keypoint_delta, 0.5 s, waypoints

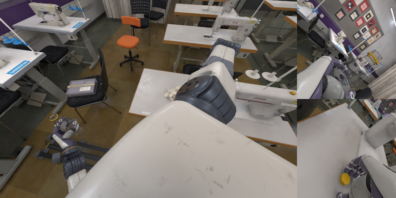R 520 697 536, -3 99 -10, 97 0 -25, 51, tips 15 14 124, 21 80 125, 4 80 125, -12 80 122, -27 82 109. L -413 498 188, 5 0 100, 100 3 -5, 35, tips 16 -23 123, 22 -75 125, 4 -71 122, -12 -73 120, -27 -95 107. Base. Head -51 57. Camera 715, 0 84 54, 100 0 0

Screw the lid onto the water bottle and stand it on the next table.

R459499504510502523501502525t500500500i500499500m500499501r500500500l500500500 L500500500485499501515500499t500479495i499512498m500504498r500503499l499498499 B500500500
